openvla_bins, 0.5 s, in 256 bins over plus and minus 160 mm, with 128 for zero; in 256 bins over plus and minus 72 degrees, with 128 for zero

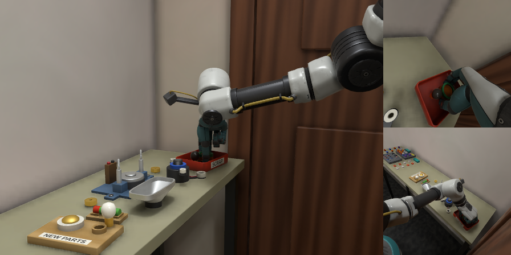R 37 81 1021, -1 98 18, 2 -18 98, 35, tips 15 22 124, 24 72 125, 6 72 125, -10 43 56, -22 42 51. Base. Camera 284, 0 -98 -18

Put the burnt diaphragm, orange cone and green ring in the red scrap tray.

129 127 128 128 128 128 130 127 114 129 129 140 129 128 136 128 128 126 132 127 128 129 128 128 128
